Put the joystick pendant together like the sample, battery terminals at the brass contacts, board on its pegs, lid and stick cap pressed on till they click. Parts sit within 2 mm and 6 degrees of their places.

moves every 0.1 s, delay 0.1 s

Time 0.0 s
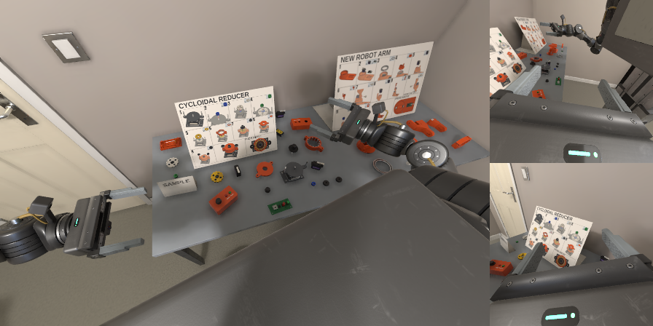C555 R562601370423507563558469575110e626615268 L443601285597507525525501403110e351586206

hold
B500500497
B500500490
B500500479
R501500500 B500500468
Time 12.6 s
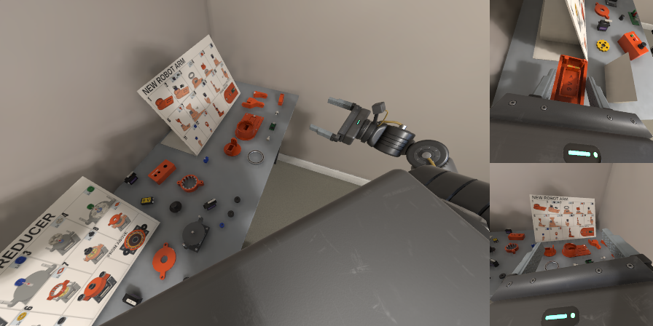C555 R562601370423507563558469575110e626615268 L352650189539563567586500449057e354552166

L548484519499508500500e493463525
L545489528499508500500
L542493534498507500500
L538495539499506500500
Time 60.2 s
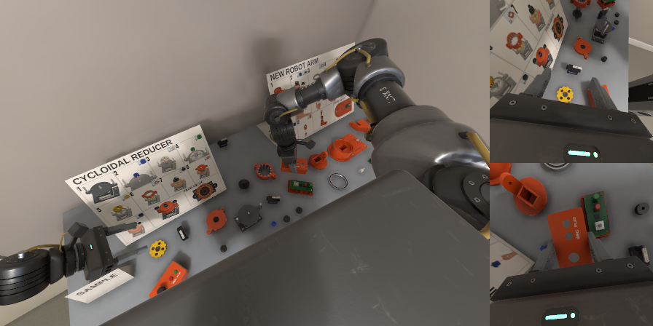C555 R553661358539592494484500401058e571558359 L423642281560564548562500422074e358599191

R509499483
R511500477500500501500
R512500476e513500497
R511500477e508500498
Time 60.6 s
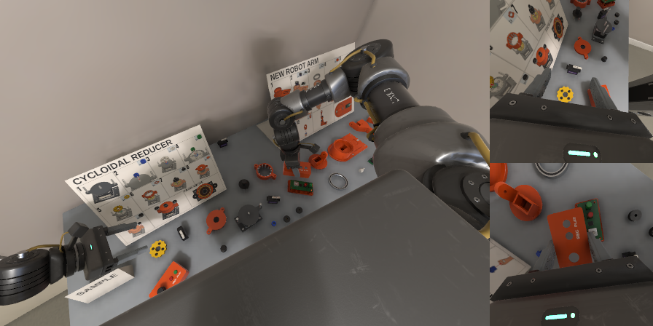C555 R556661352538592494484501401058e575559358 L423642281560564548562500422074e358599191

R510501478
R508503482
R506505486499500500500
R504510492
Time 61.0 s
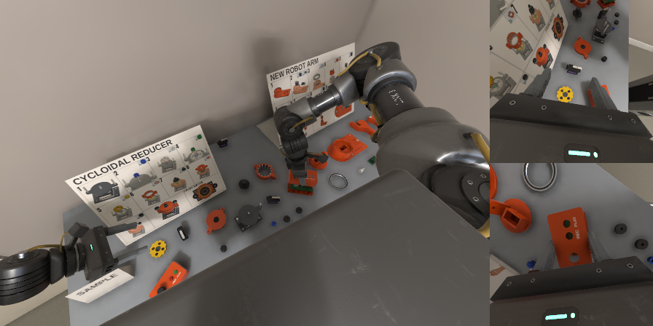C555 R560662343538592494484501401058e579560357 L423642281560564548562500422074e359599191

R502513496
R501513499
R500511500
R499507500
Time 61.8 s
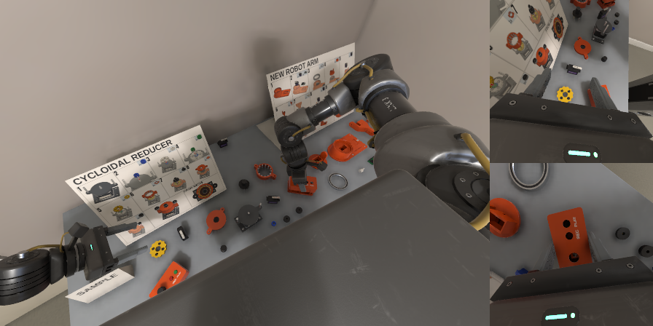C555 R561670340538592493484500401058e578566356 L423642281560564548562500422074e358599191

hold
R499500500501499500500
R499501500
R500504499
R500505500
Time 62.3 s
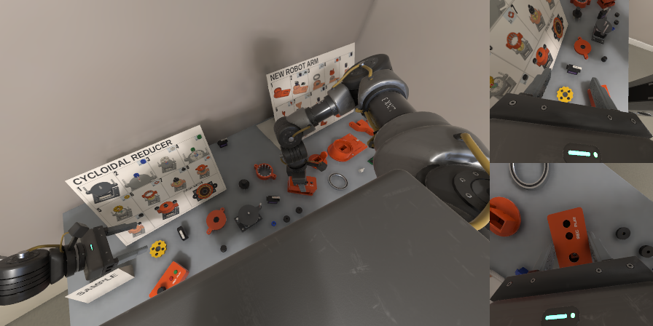C555 R561670340538592495485501401058e578566356 L423642281560564548562500422074e358599191

R500505500
R500505500
R500505500
R500505500
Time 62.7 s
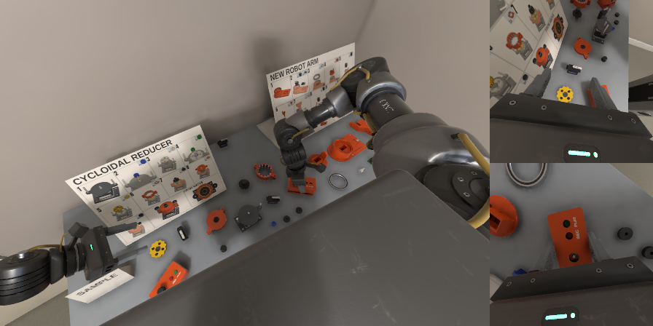C555 R561672340538592495485501401058e577568356 L423642281560564548562500422074e358599191

R500505500
R500506500
R500506500
R500507500500500500500
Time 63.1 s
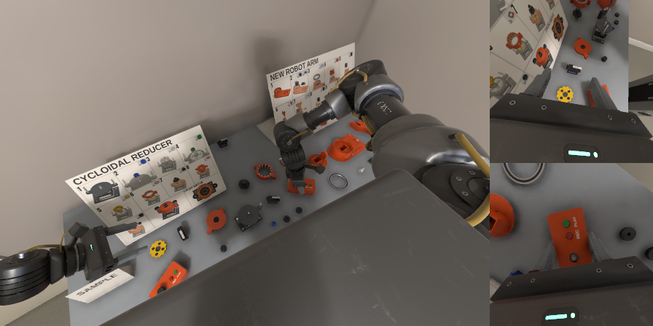C555 R561674340538592494485500401058e577569356 L423642281560564548562500422074e359599191

R500509500
R500511500
R500501501
hold
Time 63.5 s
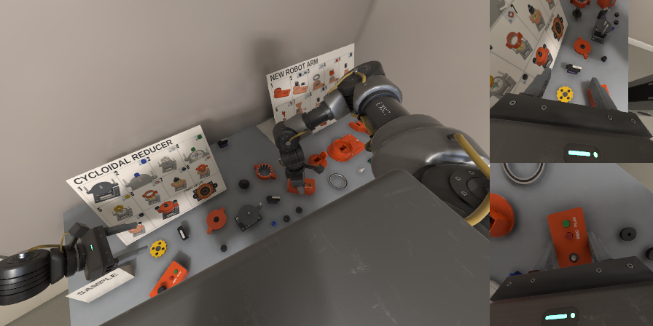C555 R561675341539592494485500401058e576570357 L423642282560564548562500422074e359599192

R501501500
hold
hold
hold
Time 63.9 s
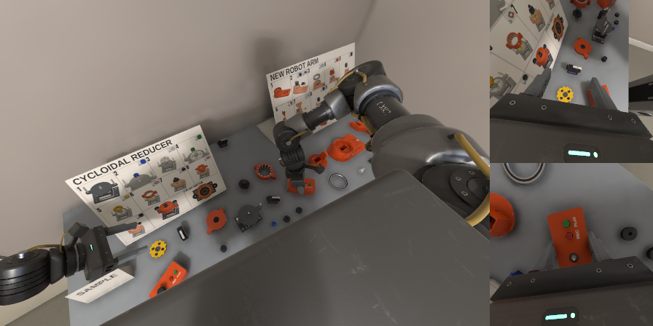C555 R561674341539592495485501401058e577569356 L423642281560564548562500422074e358599191

hold
R500501500500500500518
hold
hold
hold
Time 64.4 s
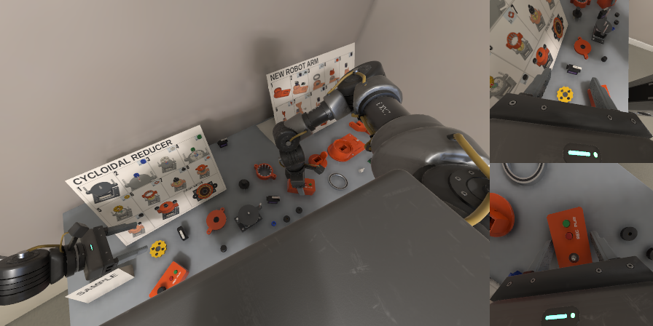C555 R561675340539592495485501401076e576570356 L423642281560564548562500422074e358599191

hold
hold
R500487500 L513501499500503500500
R499474501500499500500 L527502499500506500488
R494465506500494499500e493470506 L541505498500509500500
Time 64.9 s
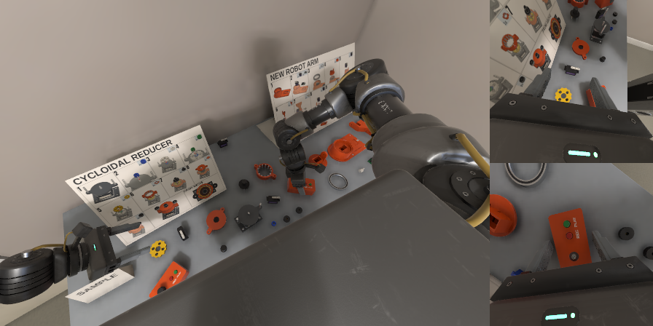C555 R561671340538592495485501401076e577568356 L427642281562564546560500420074e359600192

R489462512500489497500e476462509 L549509497500511500478
R484461517499485495500e465458509 L551512497500512500500
R482462519499483494500e463461506 L548514497500512500492
R482463519500482495500e462458502 L545516497500511500500
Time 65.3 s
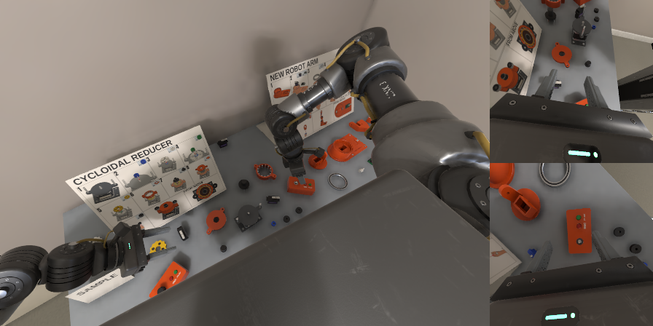C555 R556655346543590501503500400076e569554359 L447647280568564536546500411045e366612204

R482463519501482495500e465462499 L544518497500511500500
R481464520501482495500e467462496 L542519497500510500500
R481465520501482495500e468462493 L539520497500509501500
R481466520502482495500e473466492 L532519498500507501500
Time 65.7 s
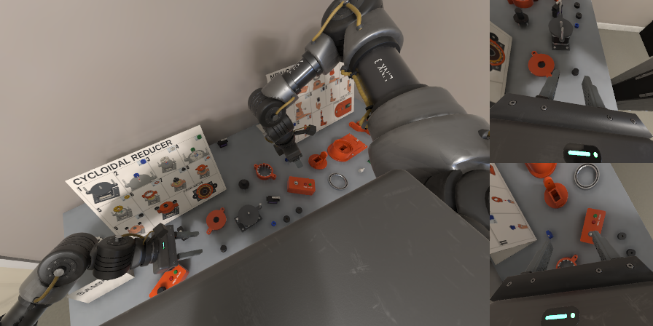C555 R547639355547587515530500405076e554537359 L466655279573564524531500405044e377623215

R480467521502482496500e477470490 L526516498500506500500
R480468520502482496500e478468488 L519512498499505500500
R480469520503482496500e478469486 L512509499499503500500
R479470520503482496500e483473487 L507505500500501500500
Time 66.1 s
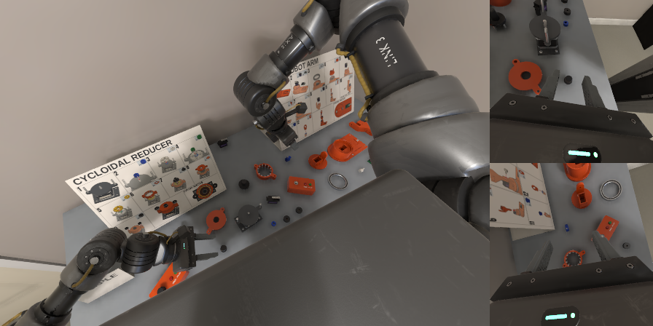C555 R539625363546583530555500416076e544522354 L476661278575564517523500403044e385629220

R479471520503482496500e488478489
R479472521503482496500e492480490 L501501500
R480474521504482497500e495482490
R479476520504481497500
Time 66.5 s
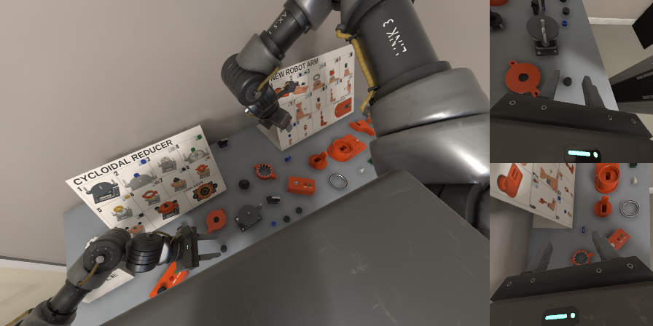C555 R530612372540579546575500434076e538511349 L477662278575564517523500403044e387630221

R479477520504481497500
R479480519504483498500
R480482518504484499500 L500500500500501500500
R481484517504484499500
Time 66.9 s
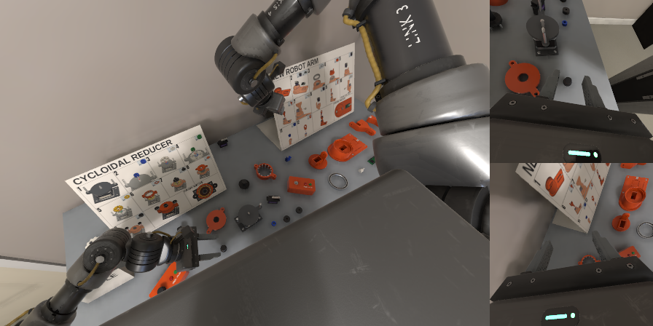C555 R521603381529575559590500456076e538505346 L477662278575564517523500403044e387630221

R481486517505484499500
R480488517505484499500
R480489517504484499500
R481492516504485499500
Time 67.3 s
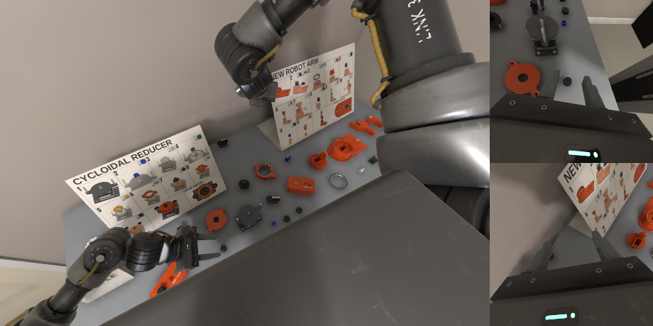C555 R512597388515570570598500479076e540503345 L477662278575564517522500402044e387630222

R484495514504487500500
R488497510503490500500e514507507
R491498507502492500500e514509507
R495500505501495501500e511508506
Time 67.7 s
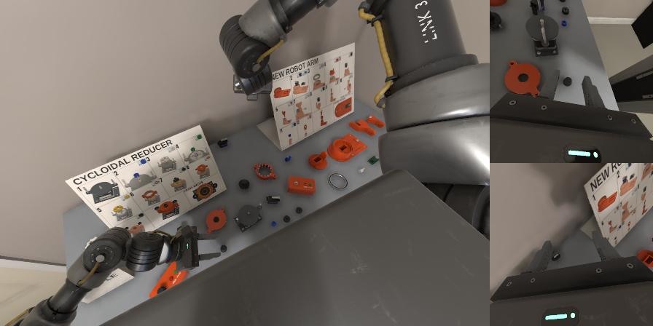C555 R506595393503567574600500497076e545505347 L477662278575564517522500402044e387630221

R497500502501497501500e508507505
Re504505503
R499500500
hold
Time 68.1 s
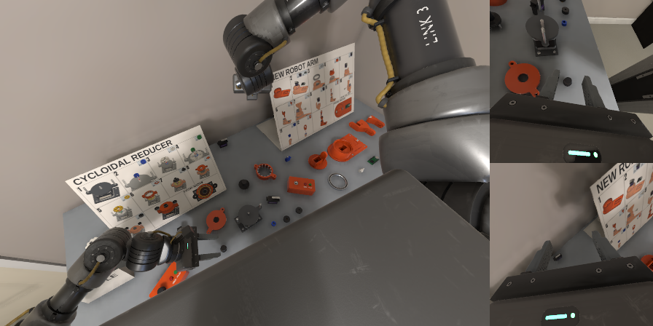C555 R505595394499566575600500501076e549508349 L477662278575564517522500402044e387630221

hold
hold
L504508501
L507517502
L509522502
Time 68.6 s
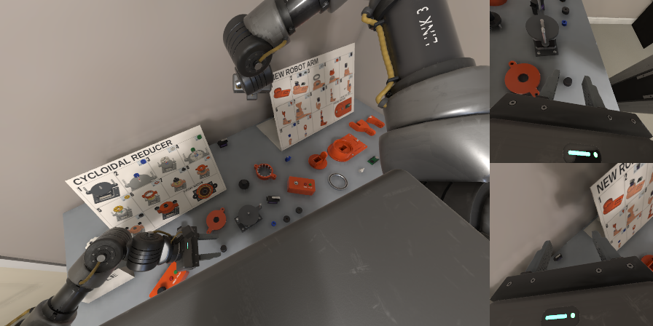C555 R505595394499566575600500500076e549508349 L478664279575564517522500402044e388630221

L508521502501499500500
L506518501
L504514500
L503513501
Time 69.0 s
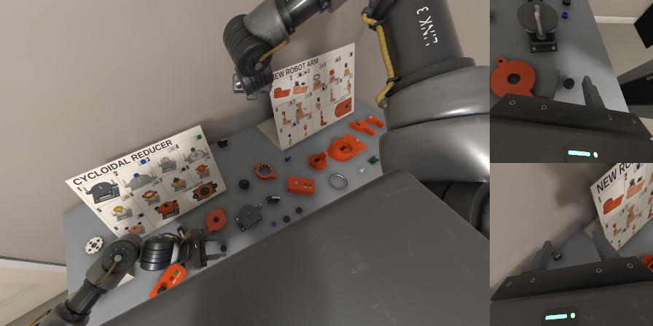C555 R505595394499566575600500500076e549508349 L481672279575564517522500403044e393634219

L502512501
L501507500
hold
hold
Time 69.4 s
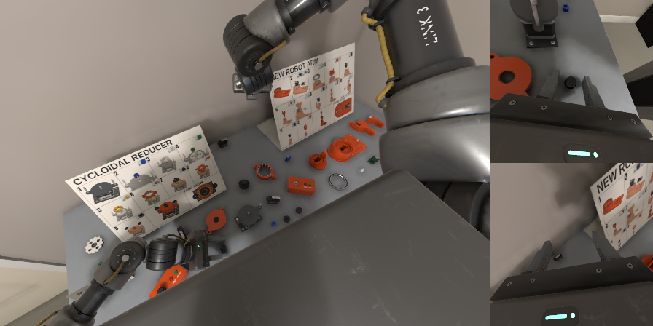C555 R505595394499566575600500500076e549508349 L482677280575564518522501403044e395635218

L500499500500500500460
L500500500500500500460
L500500500500500500460
L500500500500500500464
hold
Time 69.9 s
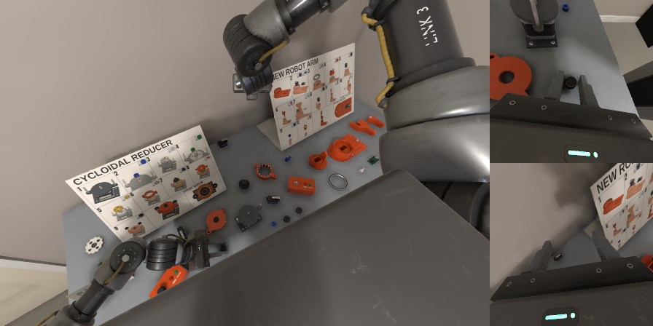C555 R505595394499566575600500500076e549508349 L482677280575564518522501403021e395635218

hold
hold
hold
L500489500
L501478501
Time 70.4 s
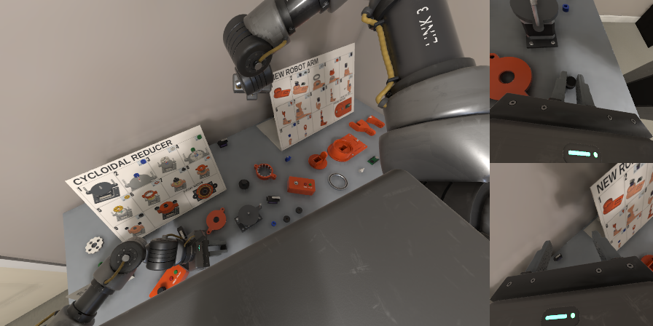C555 R505595394499566575600500500076e549508349 L482677280575564518523500403018e395635218

L503469507500498500500
L505465514499497500500
L507461521499496500500
L509460527500494500500
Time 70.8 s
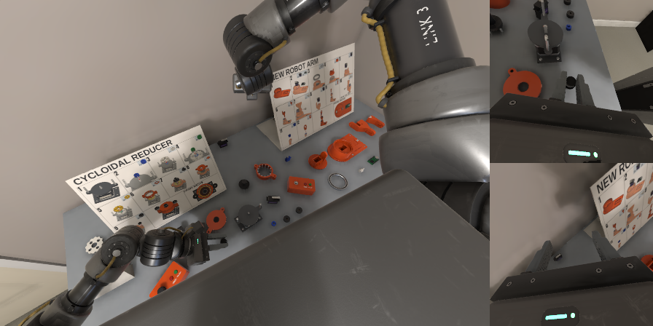C555 R505595395499566575600500500076e549508349 L484663284574564520526500403018e393633224

L510461529500494500500
L510463530500494500500
L510467531500493500500e502481545
L511473531500493500500e503481540
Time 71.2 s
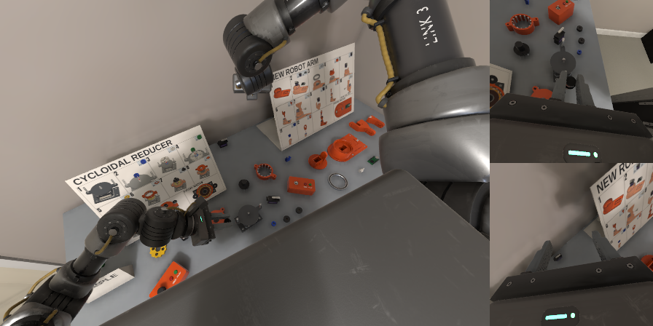C555 R505595394499566575600500500076e549508349 L488646297572564527535500406018e395628242

L509482527500494500500
L506490520501495500500
L503496510501497500500
hold
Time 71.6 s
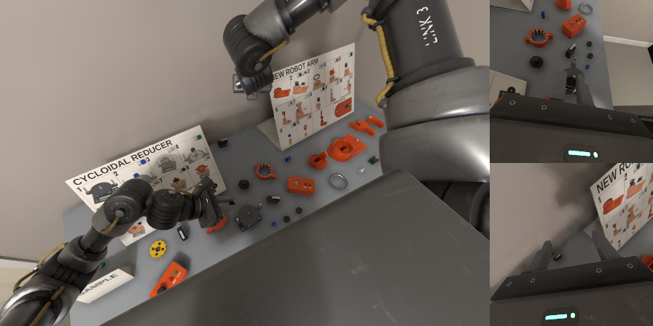C555 R505595394499566575600500500076e549508349 L491640307569564533542500409018e397623255

L500500500
hold
B500500499
B500500491
B500500475
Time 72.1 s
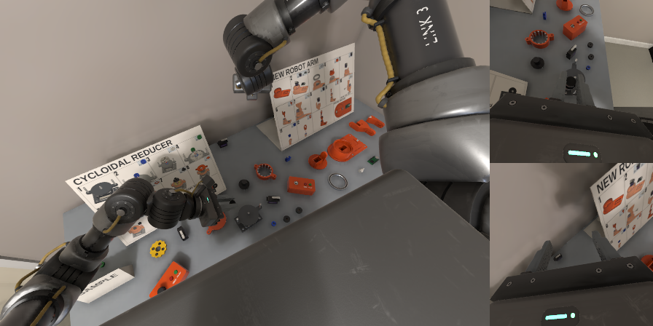C555 R505595394499566575600500500076e549508349 L491640307569564533543501410018e397623255

R502500500 B500500458
B500500444
R504500500 B500500436
L502500500 B500500433
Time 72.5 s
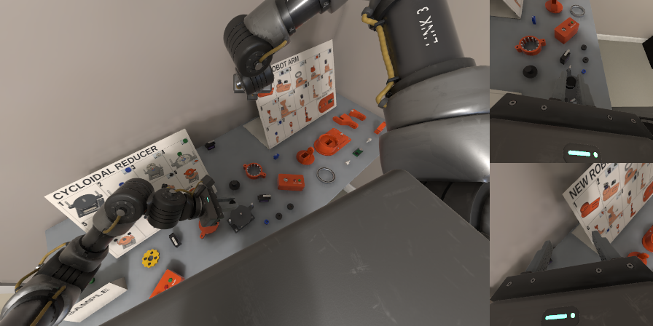C555 R505595395500566575600500500076e549508349 L491640307569564533543501410018e398623255

B500500437
B500500443
B500500456
R499500500 B500500472
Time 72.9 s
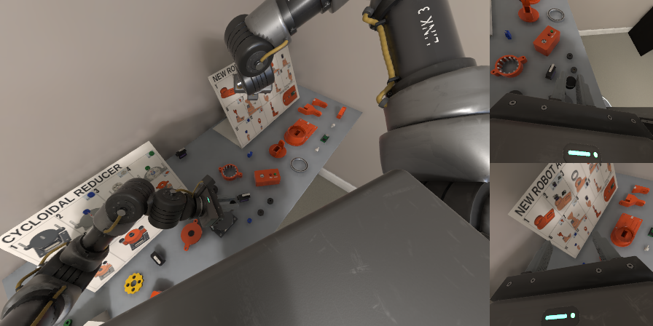C555 R505595394499566575600500500076e549508349 L492640307569564533543501410018e397623255

R498500500 L498500500
R496500499
hold
R499499500
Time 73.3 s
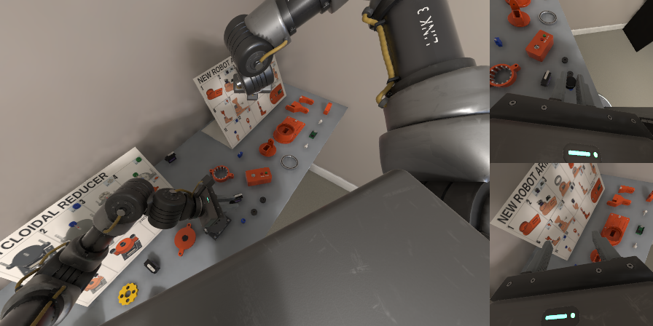C555 R505595394499566575600501501076e549508349 L491640307569564533543501410018e397623255

hold
hold
hold
hold
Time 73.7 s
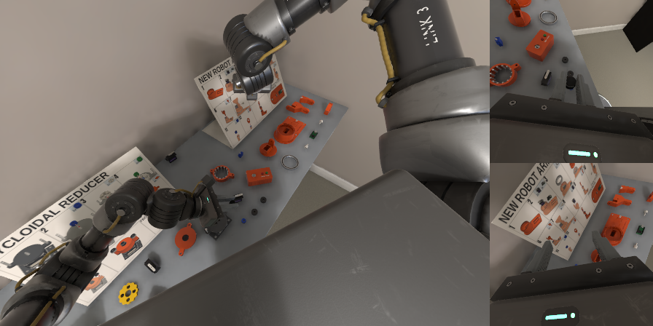C555 R505595394499566575600500500076e549508349 L491640307569564533543501410018e397623255

L500500501
L503501509500499500500
L507502519500498500500
L510506530500497500500
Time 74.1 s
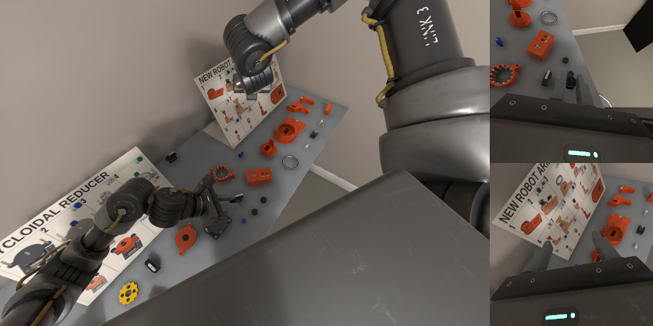C555 R505595395499566575600500500076e549508349 L492640309569564533543501410018e398623256

L512511537500496500500
L512516538500496500500
L512518537500496500500
L511519534501496500500
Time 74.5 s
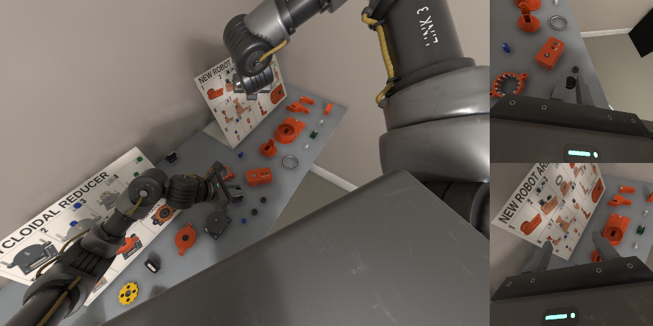C555 R505595394499566575600500500076e549508349 L497644323568564536547500412018e406623261

L510520532501497500500
L510521530500497500500
L509520528500497500500
L507518524501497500500
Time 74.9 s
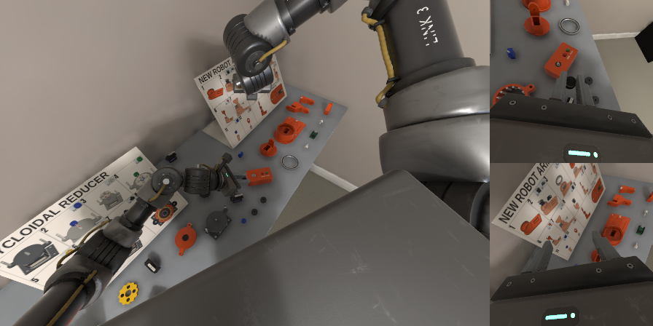C555 R505595394499566575600500500076e549508349 L501653338566564539551499414018e414623266

L505515519
L504511513500498500500
L502508509
L502504505
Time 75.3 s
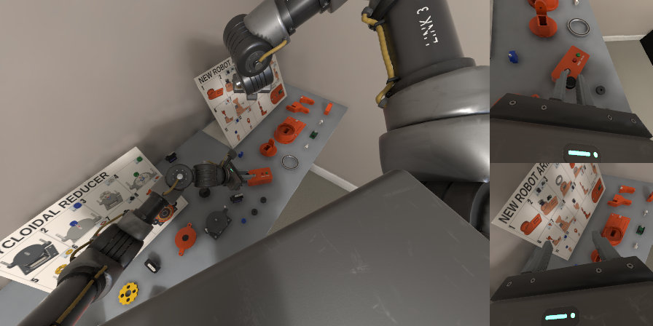C555 R505595394499566575600500500076e549508349 L504660346565564541554500416018e420622269

L501502502
hold
L500500500
hold
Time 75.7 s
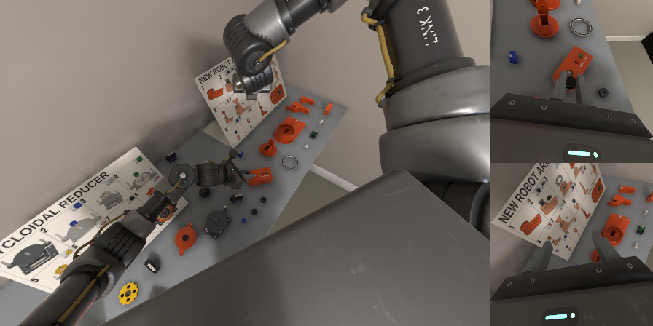C555 R505595394499566575600500500076e549508349 L505661347565564541554500416018e421622269

hold
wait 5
L507501505
L514502510
L516503511500500501500
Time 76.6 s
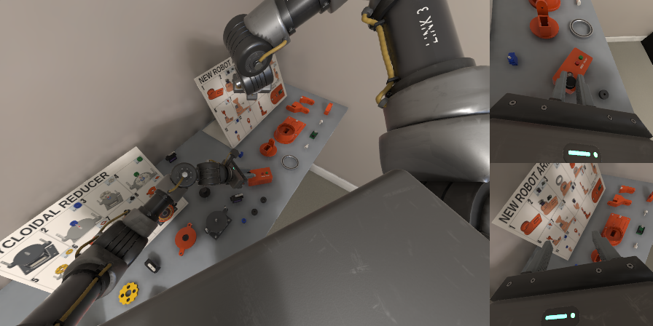C555 R505595395499566575600500500076e549508349 L507661349565564541554499416018e422621270

L513503508
L507504505
L502505501
L500503500
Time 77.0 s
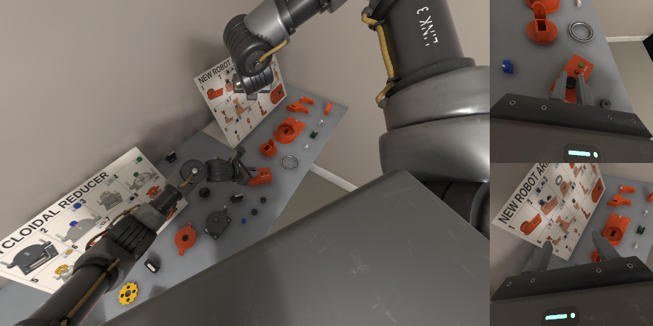C555 R505595394499566575600500500076e549508349 L511663352564565541554500416018e428619274

Le502503497
hold
hold
hold
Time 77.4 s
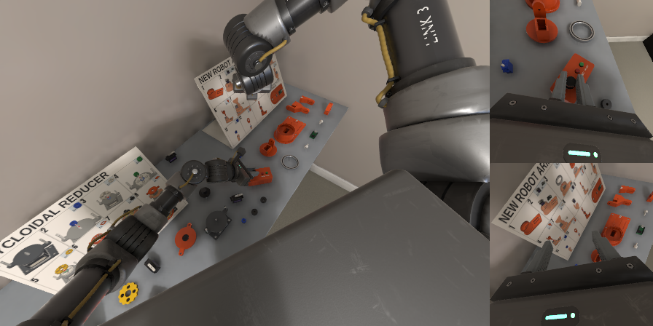C555 R505595394499566575600500500076e549508349 L511664352564564542554500416018e429620273

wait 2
L500502500
L500505500
L500505499
L500505499501500500500
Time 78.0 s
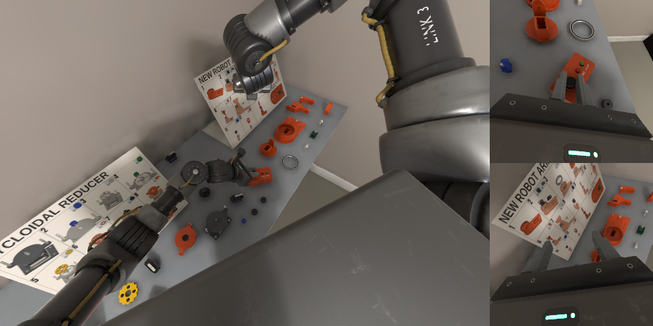C555 R505595394499566575600500500076e549508349 L511665352564565541554500416018e429620273

L500505500
L500505500
L500506500
L500508500
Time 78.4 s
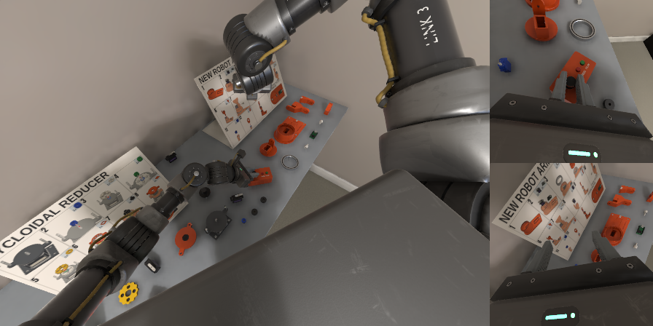C555 R505595395499566575600500500076e549508349 L511666352565564542554501416018e429621273

L500510500
L500512500
L500501500
hold
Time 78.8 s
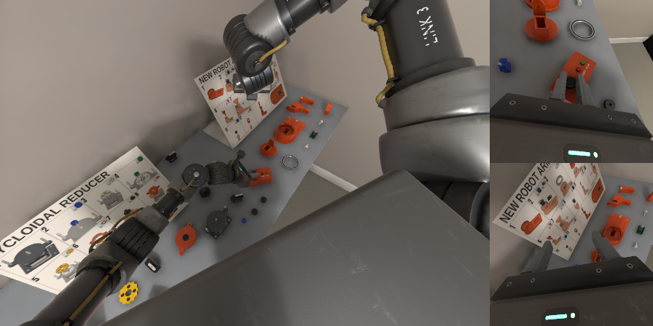C555 R505595395499566575600500500076e549508350 L511667353565563543554501416018e429621273

hold
hold
L499501499500500500500
hold
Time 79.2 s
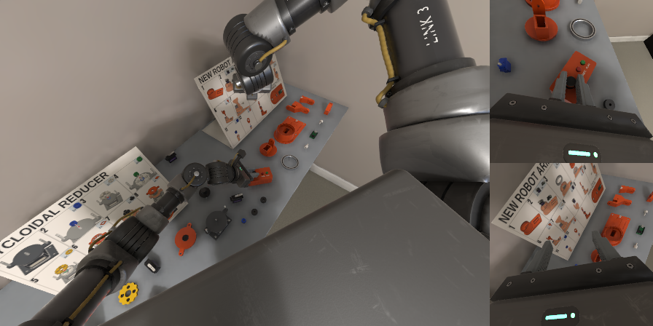C555 R505595395499566575600500500076e549508349 L511666352564564542554501416018e429620273

L500501500499500500517
L500501500
hold
hold
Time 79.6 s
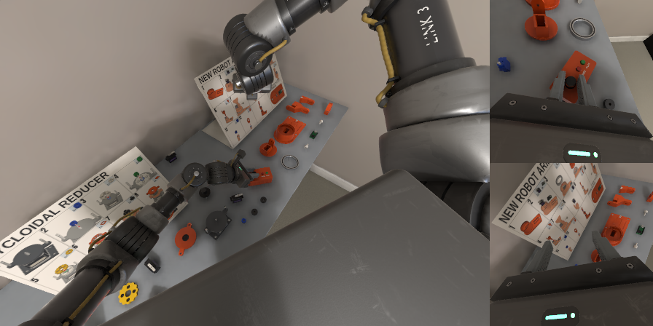C555 R505595394499566575600500500076e549508349 L511667352564564542554500416031e429620273

hold
hold
L499493499
L499483499
L494475496500500500510
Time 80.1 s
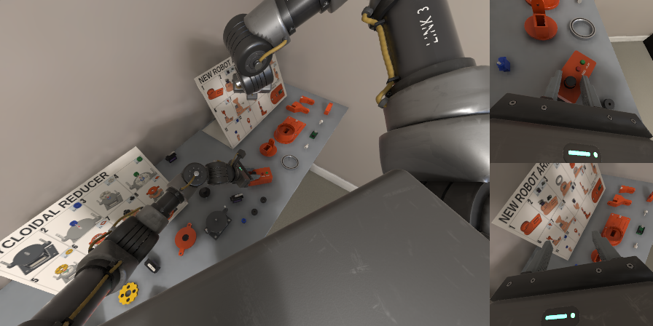C555 R505595394499566575600500500076e549508349 L511666352565564542554500416035e429620273

L486469491
L476467485500500500525
L469468481e470500491
L466472478500500500514
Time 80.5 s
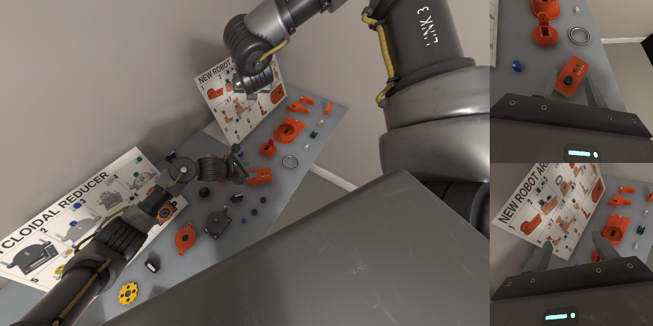C555 R505595394499566575600500500076e549508349 L505653348564564542555501416059e420619272

L466473478
L471477481499501500506
L479483486
L488490492
